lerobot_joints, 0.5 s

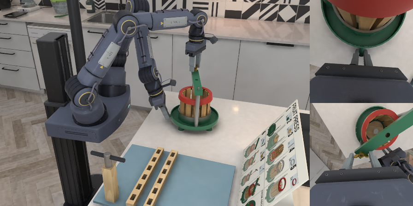R joints -45 50 -18 53 -3 89 53, 509 62 238, 0 0 -100, -36 -93 0, 47. L joints -47 47 -1 109 -54 39 101, 403 -55 33, 37 7 -93, 20 -98 0, 13. Torso joints 578. Base. Camera 643 -1261 789, -21 85 -49, 97 23 -1
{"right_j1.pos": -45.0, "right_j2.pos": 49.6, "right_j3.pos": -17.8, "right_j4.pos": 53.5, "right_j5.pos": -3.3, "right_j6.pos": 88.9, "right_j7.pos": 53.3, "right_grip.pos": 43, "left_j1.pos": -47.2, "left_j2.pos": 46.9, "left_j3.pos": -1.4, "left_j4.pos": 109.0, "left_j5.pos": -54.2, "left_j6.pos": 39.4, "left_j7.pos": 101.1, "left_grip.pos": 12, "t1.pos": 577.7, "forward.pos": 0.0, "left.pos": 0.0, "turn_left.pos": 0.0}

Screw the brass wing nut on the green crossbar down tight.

{"right_j1.pos": -41.0, "right_j2.pos": 49.3, "right_j3.pos": -8.0, "right_j4.pos": 50.9, "right_j5.pos": -10.4, "right_j6.pos": 91.8, "right_j7.pos": 9.7, "right_grip.pos": 43, "left_j1.pos": -47.1, "left_j2.pos": 46.8, "left_j3.pos": -1.4, "left_j4.pos": 109.1, "left_j5.pos": -54.3, "left_j6.pos": 39.3, "left_j7.pos": 101.1, "left_grip.pos": 0, "t1.pos": 577.8, "forward.pos": 0.0, "left.pos": 0.0, "turn_left.pos": 0.0}
